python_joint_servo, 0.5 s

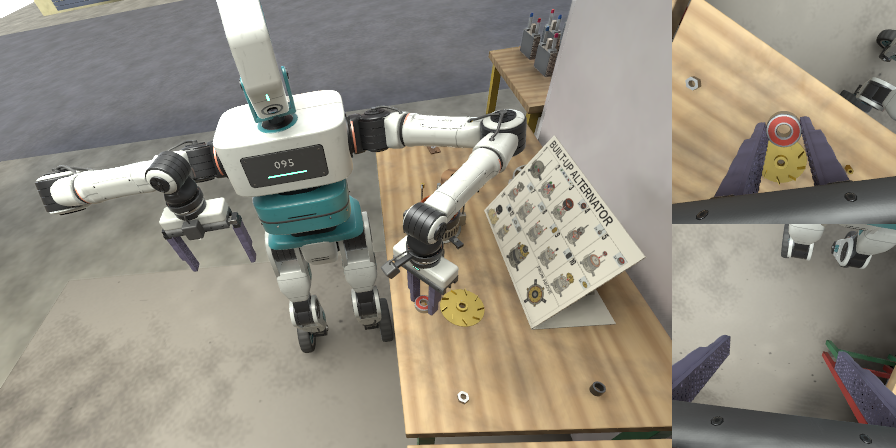R joints 119 46 -88 121 -61 99 -103, 333 -168 277, 0 0 -100, 0 100 0, 128. L joints 106 57 -104 108 -82 87 -3, 440 274 147, 1 0 -100, -79 -61 -1, 40. Torso joints 394. Base. Camera 881 162 887, -70 -7 -71, 7 98 -16
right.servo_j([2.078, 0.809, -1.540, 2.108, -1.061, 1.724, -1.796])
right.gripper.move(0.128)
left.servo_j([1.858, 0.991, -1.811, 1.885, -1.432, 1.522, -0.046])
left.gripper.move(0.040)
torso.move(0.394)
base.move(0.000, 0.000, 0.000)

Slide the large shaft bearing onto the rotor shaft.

right.servo_j([2.073, 0.811, -1.542, 2.114, -1.067, 1.719, -1.795])
left.servo_j([1.990, 0.880, -1.716, 2.119, -1.252, 1.586, 0.304])
left.gripper.move(0.000)
torso.move(0.397)
